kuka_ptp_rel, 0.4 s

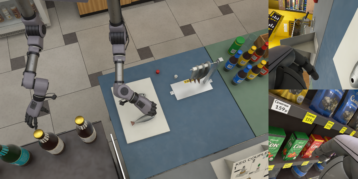R joints 3 -3 80 152 38 -141, 526 -173 45, 21 -1 -98, 89 -40 20, 96, tips 15 -12 123, 26 105 124, 5 106 125, -16 106 122, -40 102 103. L joints 7 6 61 -65 -61 50, 449 480 104, -27 69 -67, -84 -50 -18, 23, tips 15 -20 124, 23 -72 126, 5 -43 74, -11 -40 66, -27 -37 59. Torso joints 629. Base. Camera 913 346 1340, -42 1 -91, -4 100 3

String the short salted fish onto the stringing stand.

L: PTP_REL {A1 1.65, A2 0.67, A3 -1.62, A4 10.53, A5 5.88, A6 1.90}
L: GRIP(23.1)
